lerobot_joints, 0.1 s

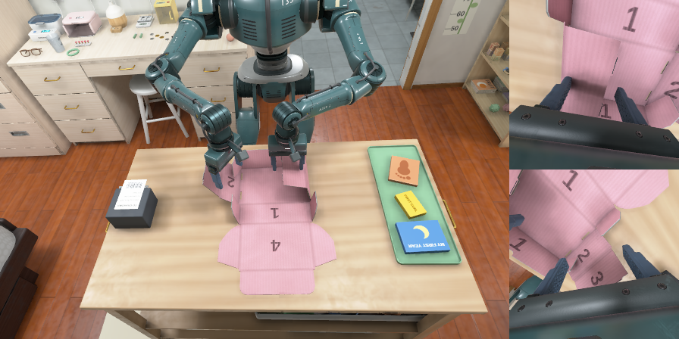R joints 78 21 -75 68 75 -94 -15, 573 -127 146, 3 1 -100, 86 -51 2, 92. L joints 69 15 -74 77 67 -95 58, 509 49 94, 1 1 -100, 0 -100 -1, 74. Torso joints 431. Base. Camera 1147 35 867, -63 -9 -77, -4 100 -9
{"right_j1.pos": 78.2, "right_j2.pos": 21.2, "right_j3.pos": -75.4, "right_j4.pos": 67.6, "right_j5.pos": 75.0, "right_j6.pos": -93.5, "right_j7.pos": -15.3, "right_grip.pos": 84, "left_j1.pos": 69.0, "left_j2.pos": 15.4, "left_j3.pos": -74.1, "left_j4.pos": 77.4, "left_j5.pos": 67.3, "left_j6.pos": -95.0, "left_j7.pos": 58.4, "left_grip.pos": 67, "t1.pos": 431.4, "forward.pos": 0.0, "left.pos": 0.0, "turn_left.pos": 0.0}

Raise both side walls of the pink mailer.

{"right_j1.pos": 78.1, "right_j2.pos": 16.5, "right_j3.pos": -77.8, "right_j4.pos": 58.5, "right_j5.pos": 73.4, "right_j6.pos": -89.7, "right_j7.pos": -37.1, "right_grip.pos": 100, "left_j1.pos": 68.9, "left_j2.pos": 14.4, "left_j3.pos": -76.4, "left_j4.pos": 75.6, "left_j5.pos": 66.8, "left_j6.pos": -95.1, "left_j7.pos": 58.7, "left_grip.pos": 69, "t1.pos": 429.9, "forward.pos": 0.0, "left.pos": 0.0, "turn_left.pos": 0.0}
